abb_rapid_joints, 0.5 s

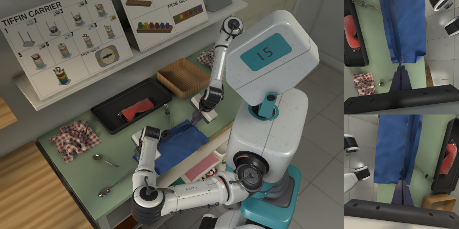R joints 120 25 -120 136 -99 73 42, 358 -132 859, 32 -14 -94, 86 -37 35, 2. L joints 106 47 -112 117 -101 62 -41, 486 159 859, 33 -14 -94, -86 38 -35, 2. Torso joints 292. Base. Camera 51 764 1942, 29 -61 -74, -90 -43 0
T_ROB_R: MoveAbsJ [119.5,24.8,-120.5,135.5,-99.3,72.6,41.9], vmax, fine, tool0;
T_ROB_R: g_MoveTo 1.8;
T_ROB_L: MoveAbsJ [105.8,47.0,-111.7,116.5,-100.8,62.1,-41.1], vmax, fine, tool0;
T_ROB_L: g_MoveTo 1.8;
Set_torso [291.6];
Set_base [0.0,0.0,0.0];

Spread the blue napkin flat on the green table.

T_ROB_R: MoveAbsJ [117.1,17.7,-122.2,138.8,-105.6,74.5,53.8], vmax, fine, tool0;
T_ROB_R: g_MoveTo 0.0;
T_ROB_L: MoveAbsJ [104.8,51.3,-115.6,123.5,-110.5,58.2,-35.2], vmax, fine, tool0;
T_ROB_L: g_MoveTo 2.9;
Set_torso [290.4];
Set_base [0.0,0.1,0.0];
